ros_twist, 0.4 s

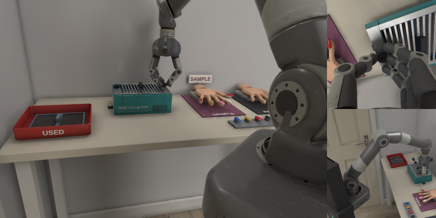R 615 -278 111, 0 0 -100, 82 57 0, 20, tips 0 -21 176, 30 13 177, 0 22 178, -30 12 176. Base. Camera 31 415 347, 60 -71 -37, -75 -66 6

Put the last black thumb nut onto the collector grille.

twist: {linear: {x: -0.001, y: 0.001, z: 0.002}, angular: {x: 0.00, y: 0.00, z: -1.98}}
gripper: {position: 0.005}
thumb: {thumb_x: 0.000, thumb_y: 0.003, thumb_z: 0.000}
index: {index_x: 0.000, index_y: -0.004, index_z: 0.000}
middle: {middle_x: 0.000, middle_y: -0.003, middle_z: 0.001}
ring: {ring_x: 0.000, ring_y: 0.000, ring_z: 0.000}
cmd_vel: {linear: {x: 0.000, y: 0.000}, angular: {z: 0.000}}
